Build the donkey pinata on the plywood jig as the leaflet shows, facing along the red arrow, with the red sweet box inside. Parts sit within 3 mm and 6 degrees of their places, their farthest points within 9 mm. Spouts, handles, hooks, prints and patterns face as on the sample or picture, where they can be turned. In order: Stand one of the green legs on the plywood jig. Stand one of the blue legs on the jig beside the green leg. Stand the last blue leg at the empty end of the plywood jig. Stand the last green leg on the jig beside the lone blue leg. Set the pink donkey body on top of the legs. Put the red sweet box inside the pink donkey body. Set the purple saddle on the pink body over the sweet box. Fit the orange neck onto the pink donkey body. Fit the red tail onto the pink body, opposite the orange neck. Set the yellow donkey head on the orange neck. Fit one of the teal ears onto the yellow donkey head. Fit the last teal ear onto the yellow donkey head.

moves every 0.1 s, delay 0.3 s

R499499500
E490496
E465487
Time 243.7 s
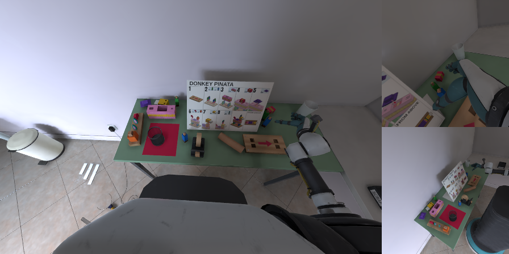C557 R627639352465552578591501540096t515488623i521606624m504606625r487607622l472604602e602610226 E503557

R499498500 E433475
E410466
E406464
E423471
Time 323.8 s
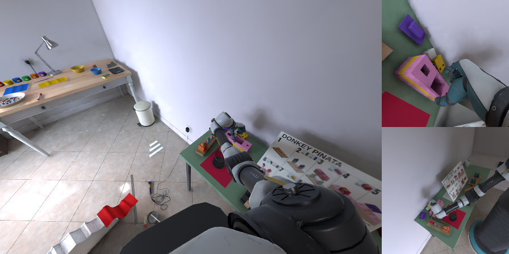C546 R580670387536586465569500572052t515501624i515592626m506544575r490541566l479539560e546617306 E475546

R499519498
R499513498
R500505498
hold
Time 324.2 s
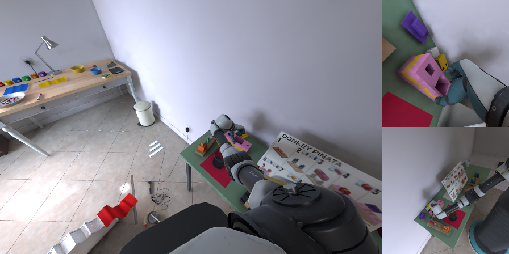C546 R580676387536586465569500572052t515501624i515592626m506544575r490541566l479539560e544616307 E475546

hold
hold
hold
hold
R500497497
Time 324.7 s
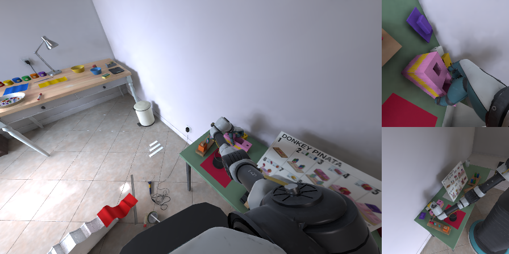C546 R580679387536586465569500572052t515501624i515592626m506544575r490541566l479539560e543615308 E475546

hold
R500497498
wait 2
R500498498t501506500i500496500
hold
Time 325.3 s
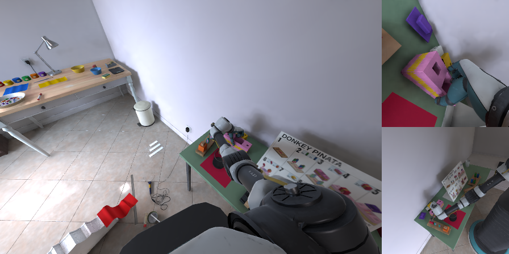C546 R580679387536586465569500572052t515501624i515592626m506544575r490541566l479539560e544616307 E475546

hold
Rt500505500i500497500
Rt500505500i500496500
hold
Rt500499500i500496500
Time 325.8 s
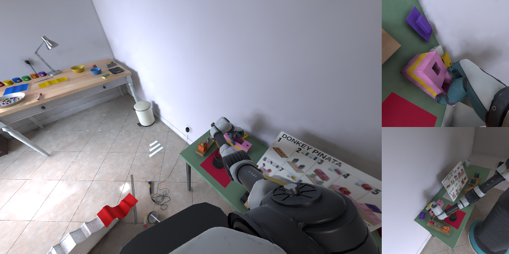C546 R580679386536586465569500572044t515507624i515589626m506544575r490541566l479539560e544616307 E475546

Rt500499500i500496500
Ri500501500
Rt500507500i500495500m500499499r500500499
Rt501517499i501486499m500500497r500500497l500500498
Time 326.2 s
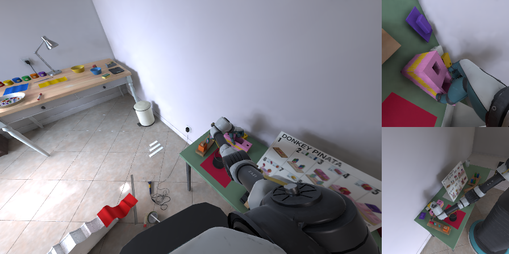C546 R580679386536586465569500572040t515509624i515584626m506544575r490541566l479539560e544616307 E475546

Rt501525497i502477497l501500497
Rm500500497r500500497
Rt501524496i502476496m500500497r500500497l501501497
Rm500500497r500500497
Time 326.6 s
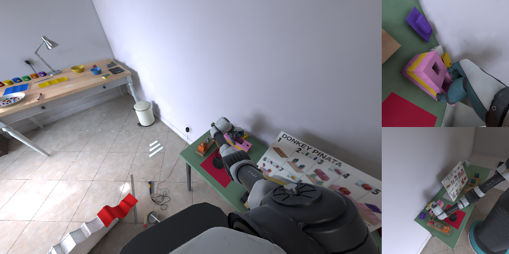C546 R580679386536586465569500572035t515512624i515582626m506544572r490541564l479539558e544616307 E475546

Rm500500497r500500497l500500498
Rm500500497r500500497l500500498
R499495499
R499486499500497500500m500500497r500501497l500501498
R499477498500493500500
R497474497500487500500m500500497
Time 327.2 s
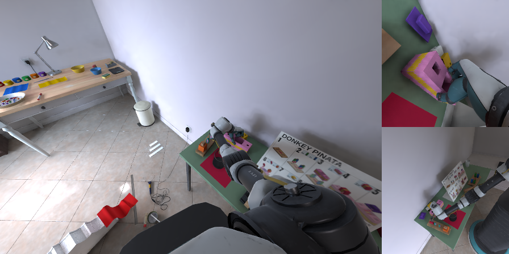C546 R580679386536586465569500572034t515513624i515582626m506544567r490540559l479539554e544616307 E475546

R495476497500483500500m500501498r499501499l500501499
R494479497500481500500
R493480498500481500500
R492482498500481500500
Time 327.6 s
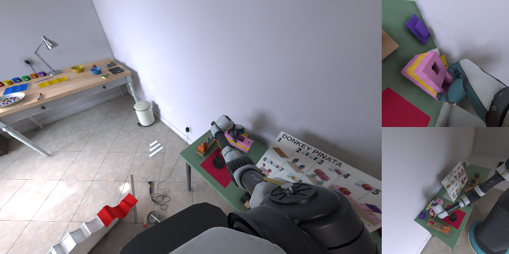C546 R579670386541586470559500581034t515513624i515582626m506544564r490541557l479540552e551621299 E475546

R491483497500481500500
R490485497500481500500
R488486497500481500500
R488487497500481500500
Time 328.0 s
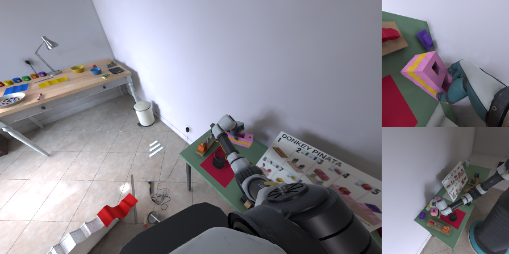C546 R577664386547586481536500593035t515513624i515582626m506545563r490542556l478541551e556624293 E475546

R488487497500481501500
R488489498500481501500
R487490498500481500500
R487491497500481500500
